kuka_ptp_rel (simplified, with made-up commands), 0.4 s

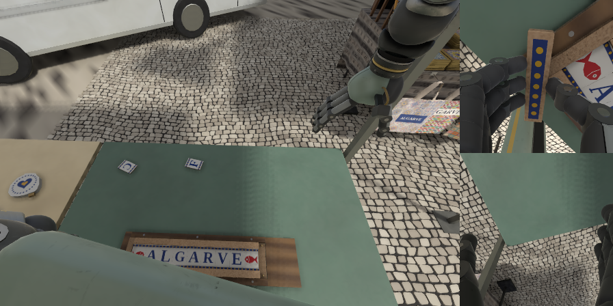R joints 132 28 -124 101 -72 34 67, 532 -174 453, 0 0 -100, 0 100 0, 126, tips 0 -75 145, 23 74 147, 0 74 147, -23 74 147. L joints 44 95 -115 131 -26 -35 -106, 125 404 70, -4 1 -100, 87 -49 -4, 19, tips 0 19 145, 23 -18 147, 0 -18 146, -23 -18 146. Torso joints 911. Base. Head 14 53. Camera 125 20 809, 58 14 -80, 24 -97 0

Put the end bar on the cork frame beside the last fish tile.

R: PTP_REL {A1 -0.01, A2 0.06, A3 -0.01, A4 0.07, A5 0.02, A6 -0.05, A7 0.02}
L: PTP_REL {A1 6.75, A2 -23.68, A3 0.67, A4 3.87, A5 -22.46, A6 -12.62, A7 22.70}
L: GRIP(3.4)
